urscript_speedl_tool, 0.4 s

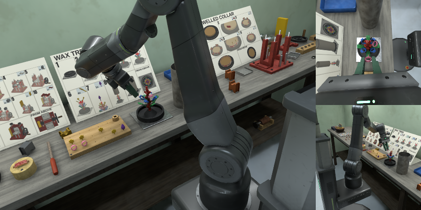R -141 444 787, 38 89 26, 56 0 -83, 20. Base. Camera 584, -6 54 84, 99 10 0

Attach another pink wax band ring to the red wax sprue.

speedl(in_tool([0.022, -0.005, 0.043, -0.07, 0.08, 0.12]), a=5)
rq_move(255)
set_base([0.000, 0.000, 0.000])
